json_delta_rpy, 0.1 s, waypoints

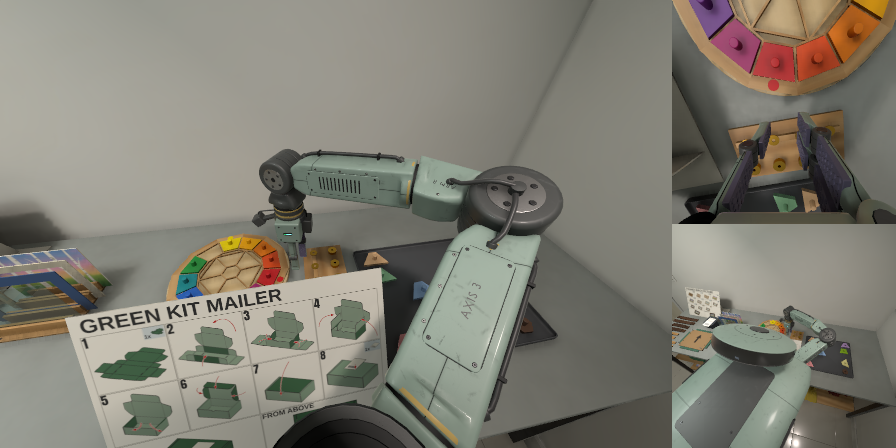R 642 164 889, 1 0 -100, 100 10 1, 34. Base. Camera 240 11 1349, 76 10 -64, 12 -99 0

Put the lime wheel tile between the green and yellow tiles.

{"arm": {"position": {"x": 16.3, "y": -59.6, "z": -0.3}, "rotation": {"roll": -0.5, "pitch": 0.5, "yaw": 13.9}}, "base": {"forward": 0.5, "left": -0.4, "turn_left": 0.0}}
